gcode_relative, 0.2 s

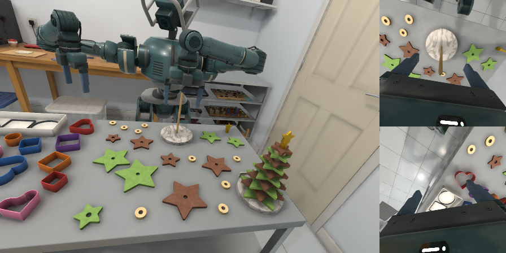R 309 -368 947, 0 0 -100, 69 72 0, 110. L 424 24 955, 0 0 -100, 0 100 0, 110. Base. Camera 1021 -86 1205, -84 22 -50, 17 98 15

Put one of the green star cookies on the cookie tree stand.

T1 G91 G1 X0.0 Y0.0 Z0.0 A0.0 B0.0 C-19.1 S110.0
T2 G91 G1 X34.9 Y28.5 Z0.3
